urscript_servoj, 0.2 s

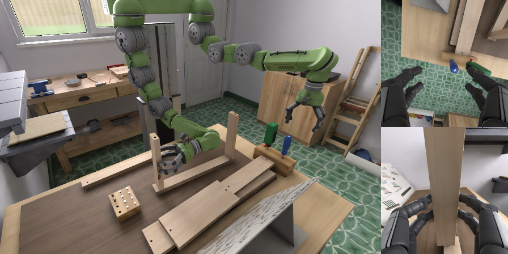R joints -20 11 13 58 -16 -151 -105, 463 -298 178, -10 -99 -11, -100 10 0, 40, tips 19 -26 145, 18 30 146, -18 30 146, -18 -27 146. L joints 5 61 23 17 43 -124 50, 705 255 289, 0 0 -100, -98 -21 -1, 89, tips 18 52 147, 18 -52 147, -18 -52 147, -18 52 147. Torso joints 803. Base. Camera 1023 -526 700, -71 48 -52, 57 82 -1
servoj([-0.3466, 0.1963, 0.2221, 1.0137, -0.2873, -2.6366, -1.8383]) # right
rq_move(173) # right
set_thumb([0.019, -0.026, 0.145]) # right
set_index([0.018, 0.030, 0.146]) # right
set_middle([-0.018, 0.030, 0.146]) # right
set_ring([-0.018, -0.027, 0.146]) # right
servoj([0.0884, 1.0562, 0.4045, 0.2892, 0.7543, -2.1679, 0.8747]) # left
rq_move(76) # left
set_thumb([0.018, 0.052, 0.147]) # left
set_index([0.018, -0.052, 0.147]) # left
set_middle([-0.018, -0.052, 0.147]) # left
set_ring([-0.018, 0.052, 0.147]) # left
set_torso([0.803])
set_base([0.000, 0.000, 0.0000])

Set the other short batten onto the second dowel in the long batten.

servoj([-0.3393, 0.2117, 0.1979, 0.9747, -0.2921, -2.5898, -1.8312]) # right
rq_move(203) # right
set_thumb([0.018, 0.016, 0.121]) # right
set_index([0.018, -0.027, 0.108]) # right
set_middle([-0.018, -0.029, 0.106]) # right
set_ring([-0.018, 0.029, 0.107]) # right
servoj([0.0851, 1.0824, 0.3735, 0.2845, 0.7455, -2.1559, 0.8707]) # left
rq_move(75) # left
set_thumb([0.018, 0.053, 0.147]) # left
set_ring([-0.018, 0.053, 0.147]) # left
set_torso([0.802])
set_base([0.000, 0.000, 0.0003])
